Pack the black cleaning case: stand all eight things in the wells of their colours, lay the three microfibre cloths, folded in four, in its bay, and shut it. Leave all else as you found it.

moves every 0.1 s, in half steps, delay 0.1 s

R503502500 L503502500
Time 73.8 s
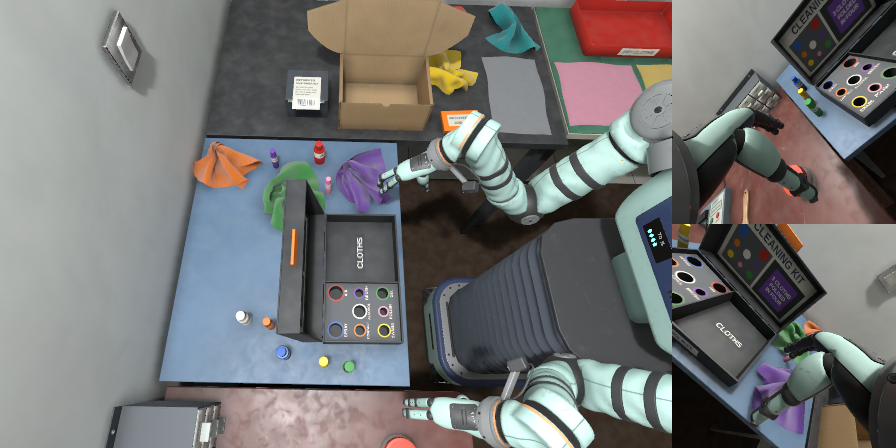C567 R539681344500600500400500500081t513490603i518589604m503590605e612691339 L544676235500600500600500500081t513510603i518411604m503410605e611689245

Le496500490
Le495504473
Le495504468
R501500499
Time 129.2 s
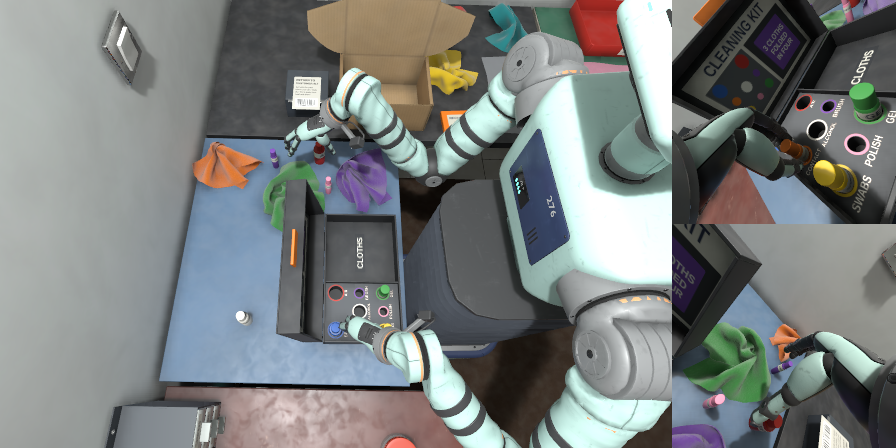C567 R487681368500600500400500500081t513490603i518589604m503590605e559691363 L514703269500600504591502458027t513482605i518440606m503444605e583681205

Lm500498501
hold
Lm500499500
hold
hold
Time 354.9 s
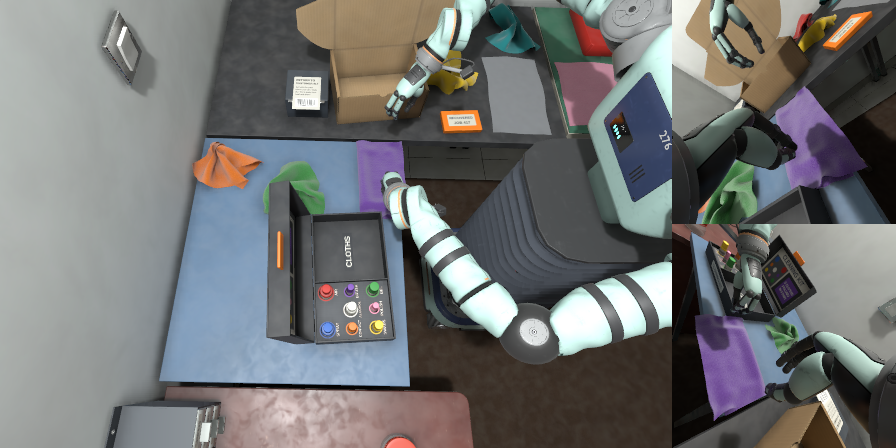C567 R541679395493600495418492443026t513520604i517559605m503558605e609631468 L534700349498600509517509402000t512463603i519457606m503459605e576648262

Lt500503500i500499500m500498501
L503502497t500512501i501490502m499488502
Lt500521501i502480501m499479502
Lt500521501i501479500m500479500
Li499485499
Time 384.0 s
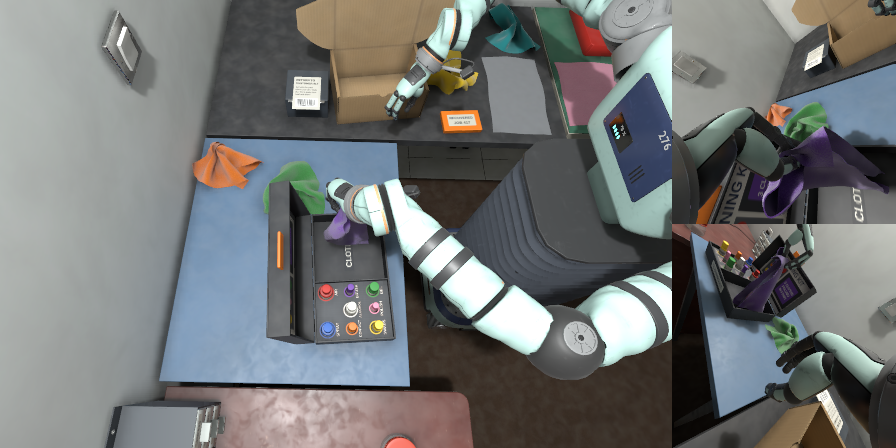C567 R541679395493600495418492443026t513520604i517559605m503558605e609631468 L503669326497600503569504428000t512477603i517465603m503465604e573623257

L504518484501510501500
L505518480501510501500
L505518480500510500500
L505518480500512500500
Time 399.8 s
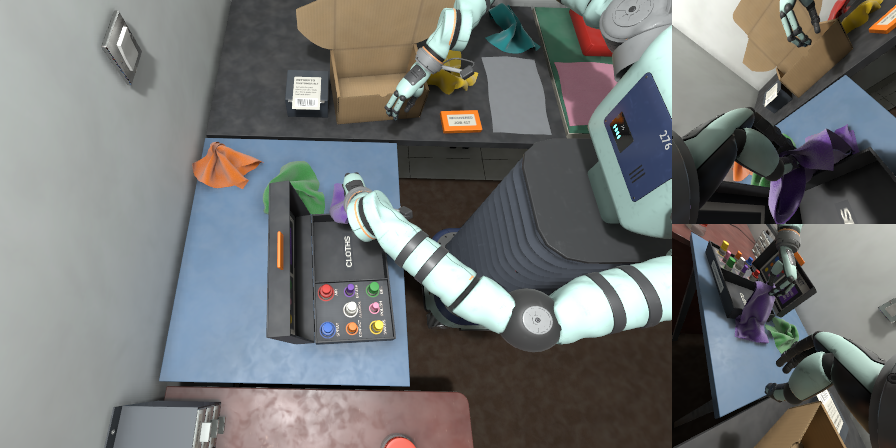C567 R541679395493600495418492443026t513520604i517559605m503558605e609631468 L510686340496599514527514405000t512476603i517465603m504466603e572640266

L501526473501504501500
L501526473503504500500
L502526474503504500500
L501524473
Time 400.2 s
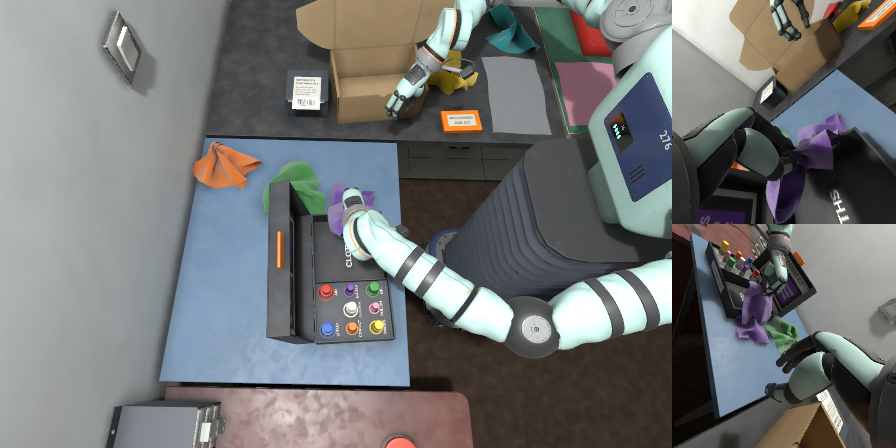C567 R541679395493600495418492443026t513520604i517559605m503558605e609631468 L510692334496599516524516404000t512476603i517465603m504466603e574644264

L501520473501502501500
L502518472501502501500
L502512469
L502508469
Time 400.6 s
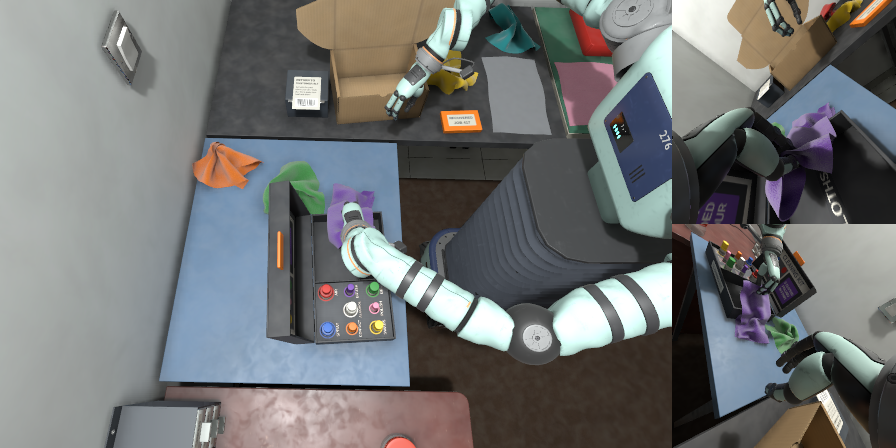C567 R541679395493600495418492443026t513520604i517559605m503558605e609631468 L510696328496599517523517404000t512476603i517465603m504466603e576648262

L502506469
L501506470
L501506470
L501506467
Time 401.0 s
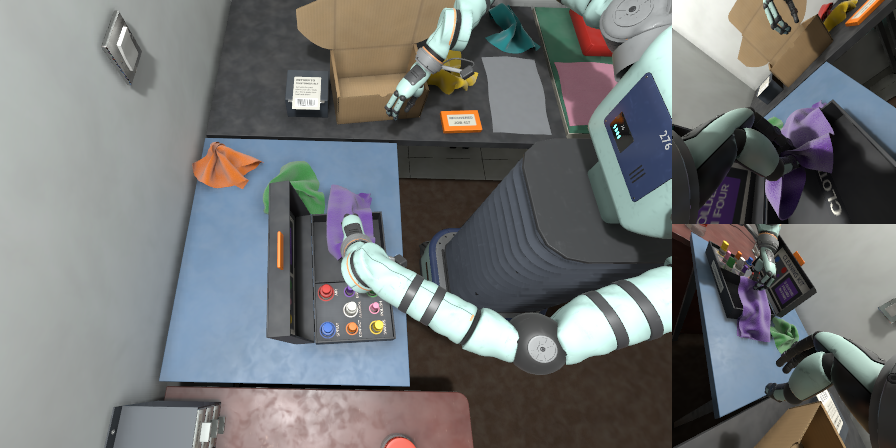C567 R541679395493600495418492443026t513520604i517559605m503558605e609631468 L510698322496599517523517404000t512476603i517465603m504466603e578649258

L502506469
L504504470
L501500470
L501500470
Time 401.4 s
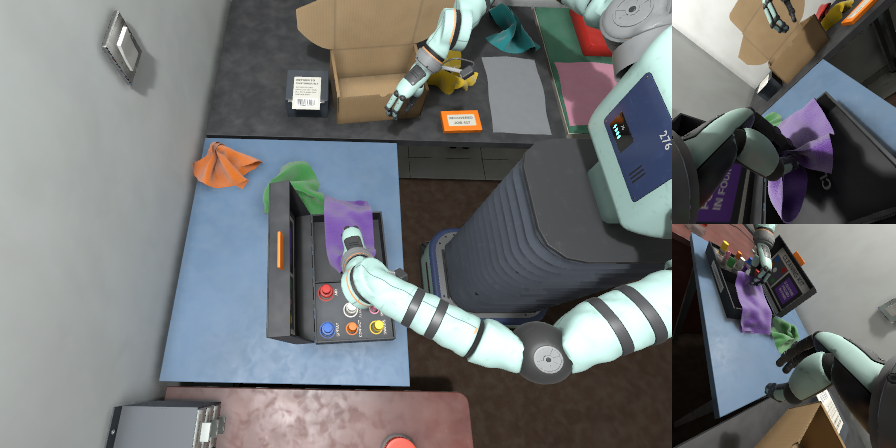C567 R541679395493600495418492443026t513520604i517559605m503558605e609631468 L510698315496599517523517404000t512476603i517465603m504466603e579649255

L501500473
L502498474
L501496476
L502496480
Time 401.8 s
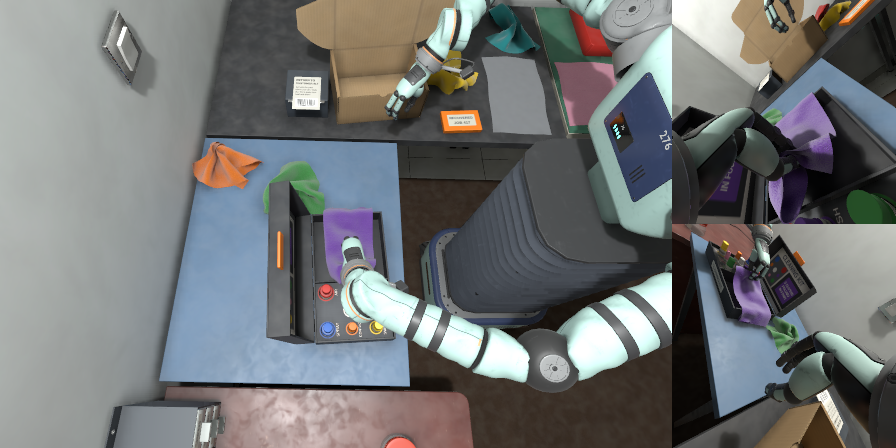C567 R541679395493600495418492443026t513520604i517559605m503558605e609631468 L509698309496599517523517404000t512476603i517465603m504466603e581649252

L503500486
L503500491
L501500496
hold
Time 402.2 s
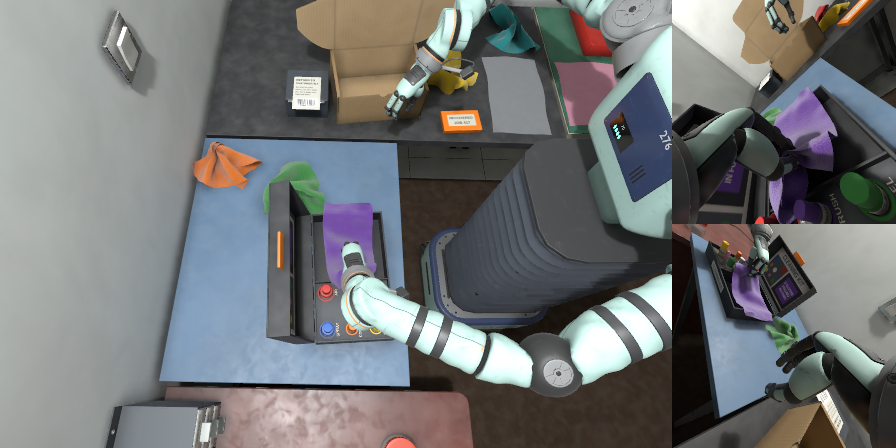C567 R541679395493600495418492443026t513520604i517559605m503558605e609631468 L509697306496599517523517404000t512476603i517465603m504466603e581649251

hold
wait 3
L503500500
hold
hold
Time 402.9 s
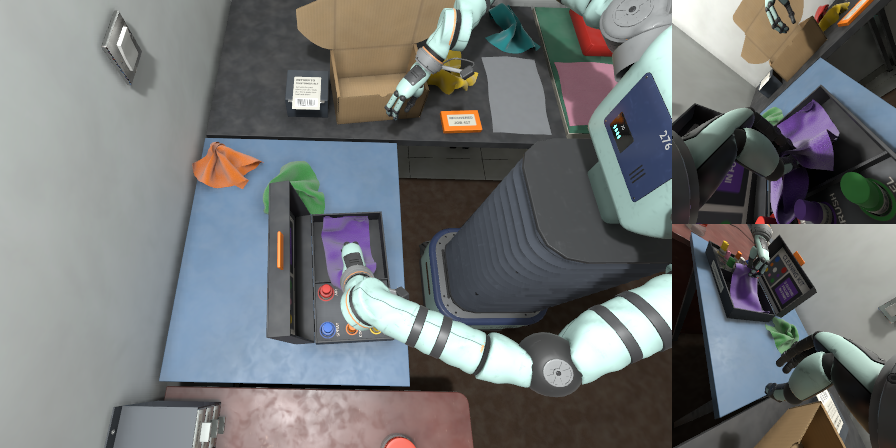C567 R541679395493600495418492443026t513520604i517559605m503558605e609631468 L509697306496599517523517404000t512476603i517465603m504466603e581649251

hold
L503500497
L503498491499500499500e496488499
L504494487496500499500
L503492486494500500500
L502494483496502499500
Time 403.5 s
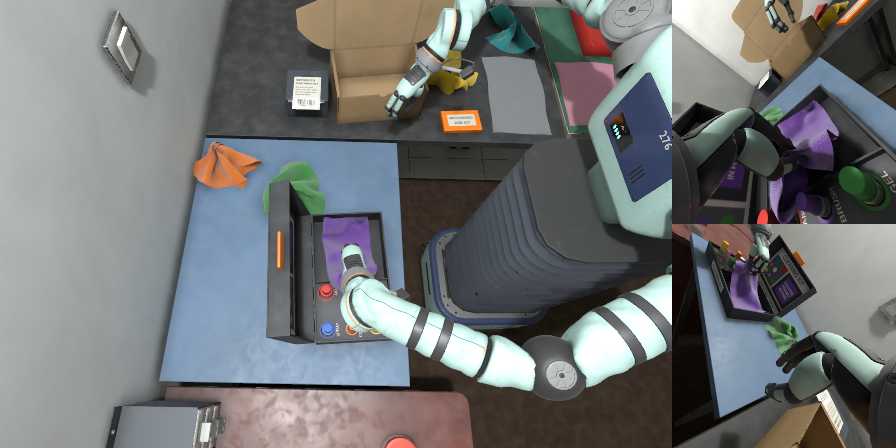C567 R541679395493600495418492443026t513520604i517559605m503558605e609631468 L509696305497599515523515404000t512476603i517465603m504466603e581647250

L502492480496502499500
L502492483494500500500
L503494486494500500500
L503494489496500499500
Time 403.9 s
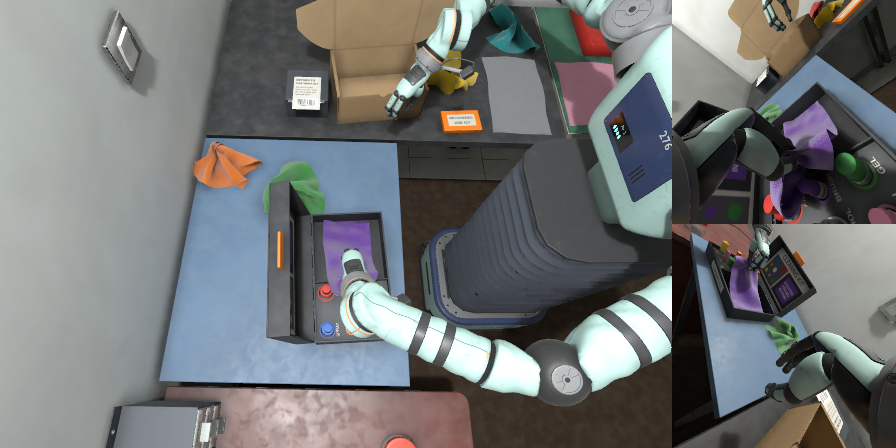C567 R541679395493600495418492443026t513520604i517559605m503558605e609631468 L510695301497599511522511403000t512476603i517465603m504466603e581645248

L503496491
L503500494499500499500
L503500497
hold
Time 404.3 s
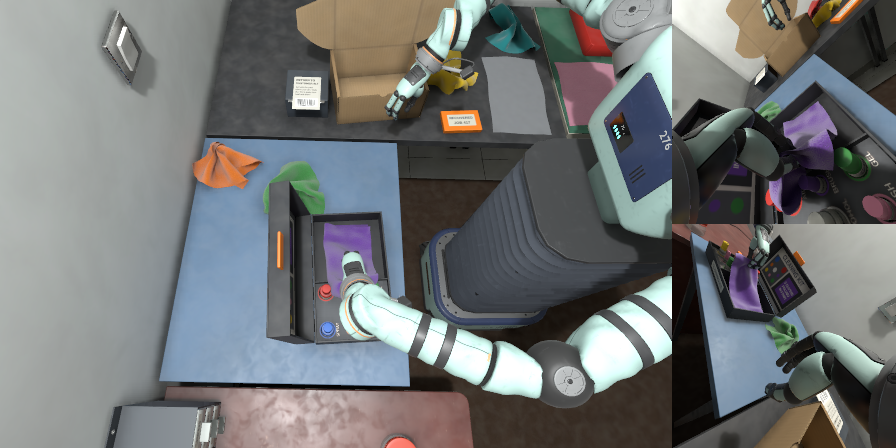C567 R541679395493600495418492443026t513520604i517559605m503558605e609631468 L510694299498600509522509403000t512476603i517465603m504466603e581644247

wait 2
L503502500
L503502503
L502504507497500500500
L502504513
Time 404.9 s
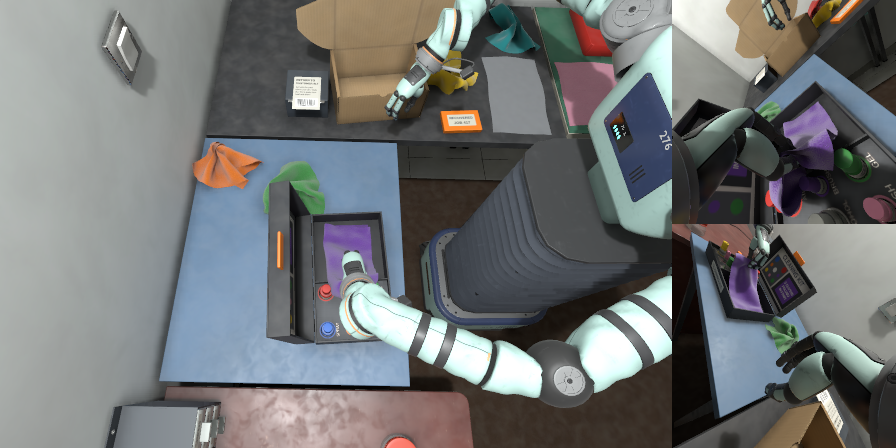C567 R541679395493600495418492443026t513520604i517559605m503558605e609631468 L510694300498600508522509403000t512476603i517465603m504466603e581644248

L502504516496500499500
L502506518494500500500
L500506520494500500500
L502504518
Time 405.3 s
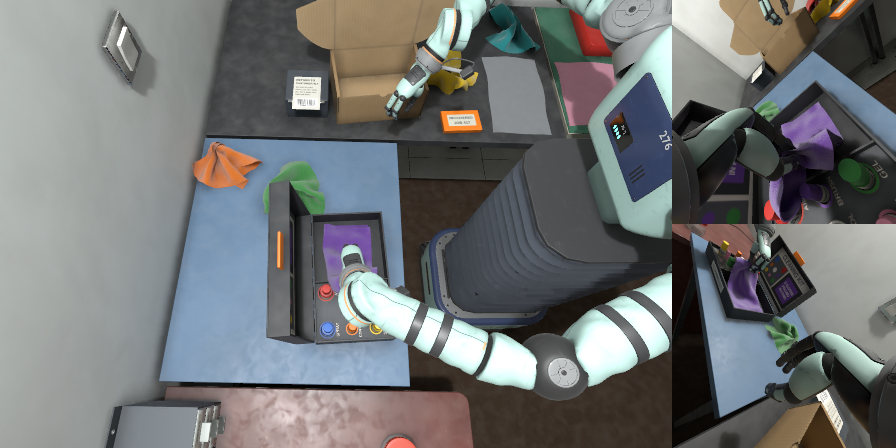C567 R541679395493600495418492443026t513520604i517559605m503558605e609631468 L509695303499600505523505403000t512476603i517465603m504466603e580643250

L502506518496500499500
L502506518496500499500
L502504516497500500500
L502504513497500500500
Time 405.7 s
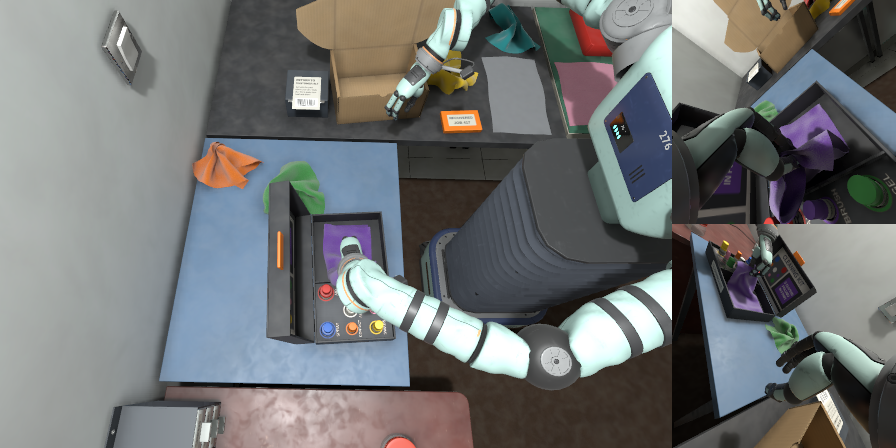C567 R541679395493600495418492443026t513520604i517559605m503558605e609631468 L509696307500600502522502403000t512476603i517465603m504466603e578643253

L502504510497500500500
L503502506
hold
hold
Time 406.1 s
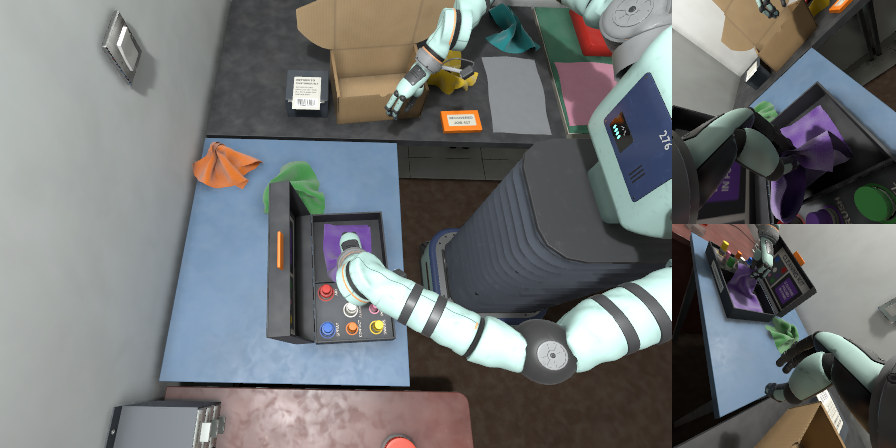C567 R541679395493600495418492443026t513520604i517559605m503558605e609631468 L509696309500600500522500403000t512476603i517465603m504466603e577643255

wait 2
L501502501497500500500
L502504504496500499500
L502506510491500497500
L502506516489500497500
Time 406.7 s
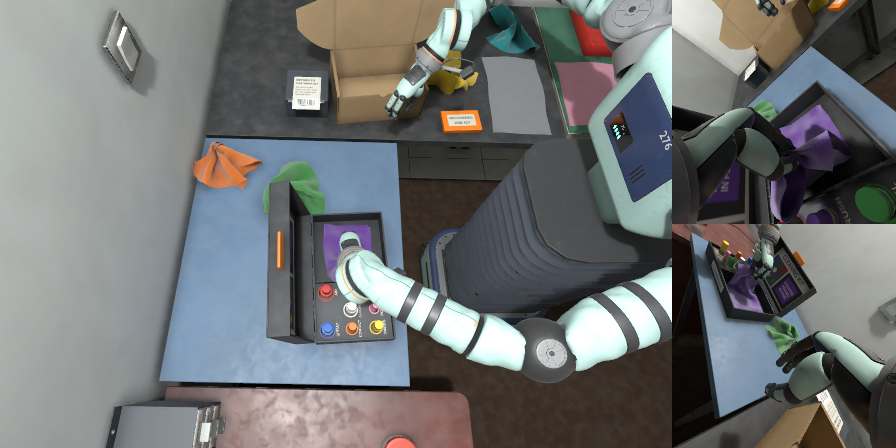C567 R541679395493600495418492443026t513520604i517559605m503558605e609631468 L509697310500600499522499403000t512476603i517465603m504466603e577643256

L502506518486500497500
L502508521483502498500
L501508523482502496500
L502510521482500496500
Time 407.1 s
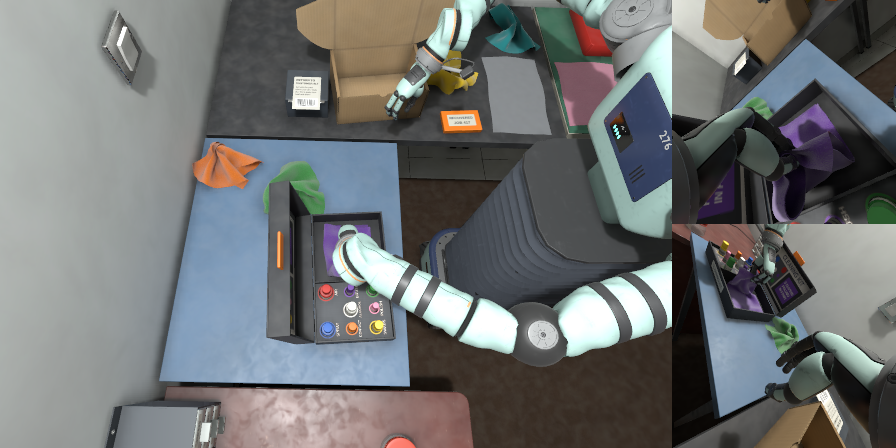C567 R541679395493600495418492443026t513520604i517559605m503558605e609631468 L509698313503599490522489403000t512476603i517465603m504466603e574641262

L502510521483500498500
L500510520483502498500
L502512516483502498500
L502512513487500499500
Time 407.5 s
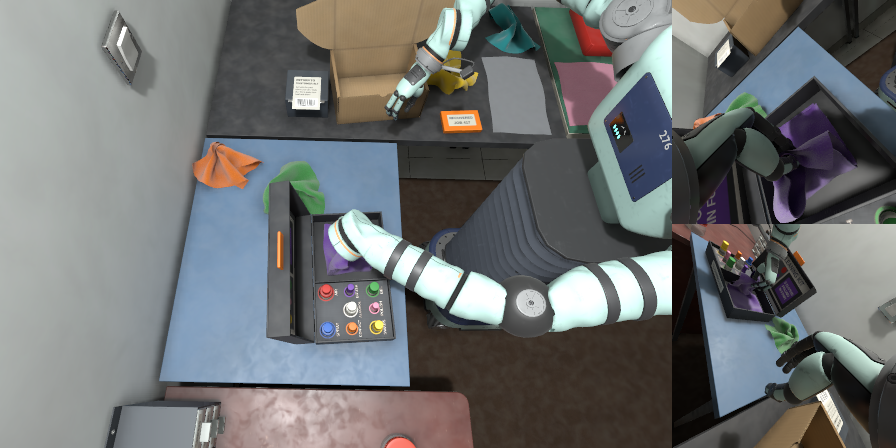C567 R541679395493600495418492443026t513520604i517559605m503558605e609631468 L509701318506596474520474406000t512476603i517465603m504466603e571639272

L503514511490500499500
L502516510490502499500
L502516510490502499500
L502516510489500500500
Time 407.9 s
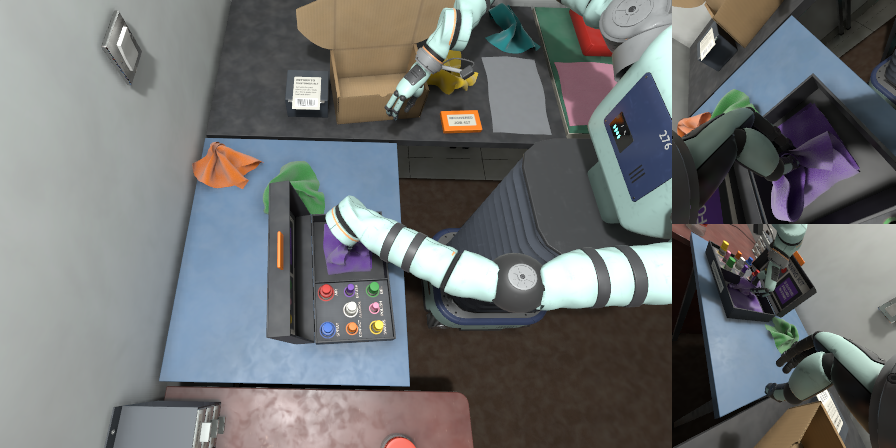C567 R541679395493600495418492443026t513520604i517559605m503558605e609631468 L508704321507594466519465408000t512476603i517465603m504466603e570639281

L502516510489500500500
L504514510490502499500
L503512508490502499500
L506512506493500499500e518498589
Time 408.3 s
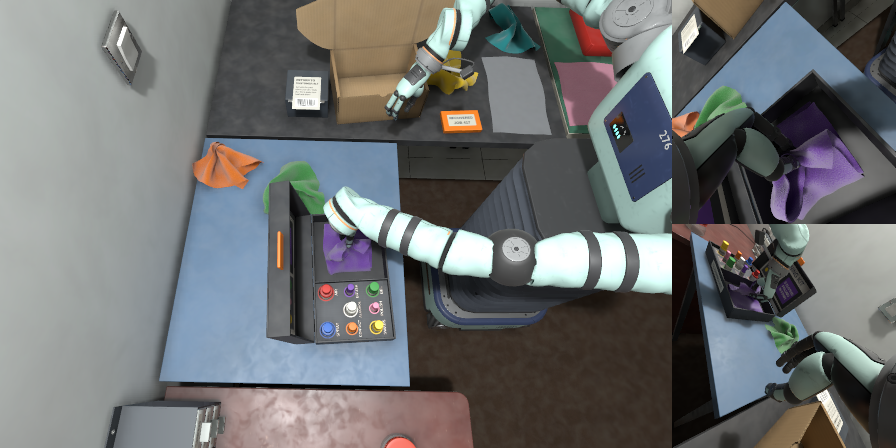C567 R541679396493600495418492443026t513520604i517559605m503558605e609631468 L508707323508591458518457411000t512476603i517465603m504466603e571640292

L509508503496500499500e514498561
hold
L504500496499500501500
L504500496
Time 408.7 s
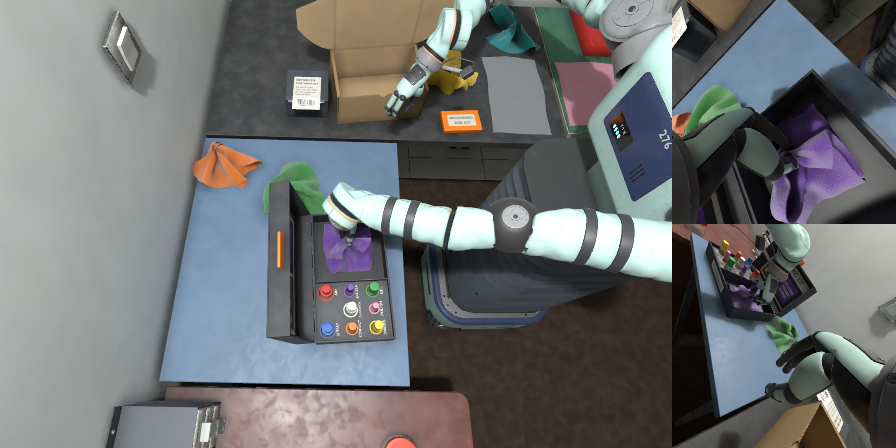C567 R541679396493600495418492443026t513520604i517559605m503558605e609631468 L509709324509589455517454413000t512476603i517465603m504466603e573640304

hold
hold
hold
hold
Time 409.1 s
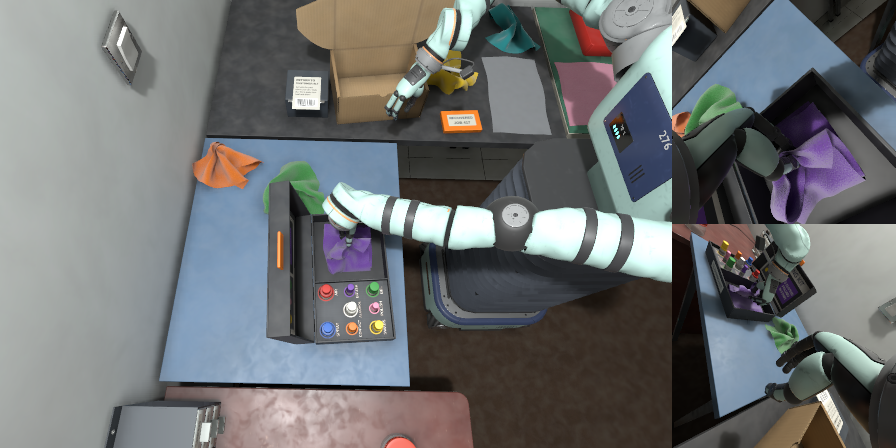C567 R541679395493600495418492443026t513520604i517559605m503558605e609631468 L508708324509589455517454413000t512476603i517465603m504466603e573640305

Li498511494m501504498e494502475
L506500497503500500500t502486496i499503498m500497500e489502454
L507500496506500500500t501497500i501487503m499485502e489500454
L506498497509500503500t501505501i501476502m499476502e492502456
